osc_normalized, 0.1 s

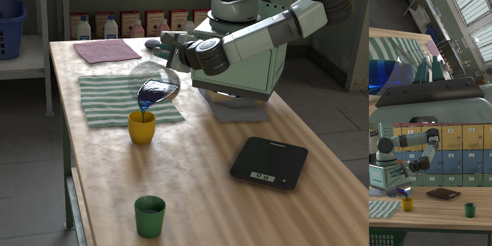R 252 -168 219, -52 -82 -25, -50 5 86, 13. Camera 1718 386 829, -84 -27 -47, -33 94 6

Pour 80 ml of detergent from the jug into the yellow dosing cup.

[-0.006, 0.001, -0.006, -0.002, -0.014, 0.000, 1.00]
